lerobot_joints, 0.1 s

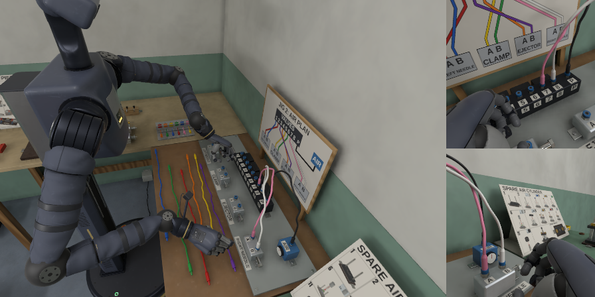R joints -27 35 -12 117 -50 -50 126, 443 -351 88, 73 7 -68, 46 -78 41, 10, tips 18 29 106, 18 65 108, 6 43 74, -10 40 66, -22 39 60. L joints 68 33 -100 109 23 -51 108, 504 -12 131, -1 -46 -89, -100 3 0, 11, tips 17 -28 106, 18 -65 108, 6 -43 74, -10 -40 66, -22 -39 60. Torso joints 787. Base. Camera 304 -762 843, 19 75 -63, 98 -21 4
{"right_j1.pos": -26.5, "right_j2.pos": 34.7, "right_j3.pos": -11.8, "right_j4.pos": 117.0, "right_j5.pos": -50.2, "right_j6.pos": -49.8, "right_j7.pos": 125.5, "right_grip.pos": 11, "right_thumb_x.pos": 17.5, "right_thumb_y.pos": 28.9, "right_thumb_z.pos": 106.1, "right_index_x.pos": 17.8, "right_index_y.pos": 64.8, "right_index_z.pos": 107.6, "right_middle_x.pos": 6.3, "right_middle_y.pos": 43.5, "right_middle_z.pos": 74.0, "right_ring_x.pos": -9.7, "right_ring_y.pos": 39.9, "right_ring_z.pos": 65.6, "right_little_x.pos": -21.5, "right_little_y.pos": 38.9, "right_little_z.pos": 59.6, "left_j1.pos": 68.0, "left_j2.pos": 32.8, "left_j3.pos": -99.5, "left_j4.pos": 109.1, "left_j5.pos": 22.5, "left_j6.pos": -51.3, "left_j7.pos": 108.4, "left_grip.pos": 11, "left_thumb_x.pos": 17.1, "left_thumb_y.pos": -28.5, "left_thumb_z.pos": 106.5, "left_index_x.pos": 17.6, "left_index_y.pos": -65.5, "left_index_z.pos": 107.7, "left_middle_x.pos": 6.3, "left_middle_y.pos": -43.3, "left_middle_z.pos": 74.1, "left_ring_x.pos": -10.3, "left_ring_y.pos": -40.2, "left_ring_z.pos": 66.1, "left_little_x.pos": -21.6, "left_little_y.pos": -39.0, "left_little_z.pos": 59.9, "t1.pos": 786.7, "forward.pos": 0.0, "left.pos": 0.0, "turn_left.pos": 0.0}

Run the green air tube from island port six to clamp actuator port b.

{"right_j1.pos": -28.9, "right_j2.pos": 41.0, "right_j3.pos": -12.5, "right_j4.pos": 119.4, "right_j5.pos": -45.1, "right_j6.pos": -49.9, "right_j7.pos": 119.1, "right_grip.pos": 11, "right_thumb_x.pos": 18.0, "right_thumb_y.pos": 29.0, "right_thumb_z.pos": 105.8, "right_index_x.pos": 17.8, "right_index_y.pos": 64.7, "right_index_z.pos": 107.6, "right_middle_x.pos": 6.3, "right_middle_y.pos": 43.2, "right_middle_z.pos": 73.8, "right_ring_x.pos": -9.7, "right_ring_y.pos": 39.9, "right_ring_z.pos": 65.6, "right_little_x.pos": -21.1, "right_little_y.pos": 39.2, "right_little_z.pos": 58.9, "left_j1.pos": 68.7, "left_j2.pos": 31.9, "left_j3.pos": -102.3, "left_j4.pos": 114.1, "left_j5.pos": 20.8, "left_j6.pos": -60.5, "left_j7.pos": 110.3, "left_grip.pos": 11, "left_thumb_x.pos": 17.1, "left_thumb_y.pos": -28.5, "left_thumb_z.pos": 106.5, "left_index_x.pos": 17.6, "left_index_y.pos": -65.4, "left_index_z.pos": 107.6, "left_middle_x.pos": 6.3, "left_middle_y.pos": -43.4, "left_middle_z.pos": 74.3, "left_ring_x.pos": -10.4, "left_ring_y.pos": -40.4, "left_ring_z.pos": 66.1, "left_little_x.pos": -21.4, "left_little_y.pos": -39.0, "left_little_z.pos": 60.0, "t1.pos": 786.2, "forward.pos": 0.0, "left.pos": 0.0, "turn_left.pos": 0.0}
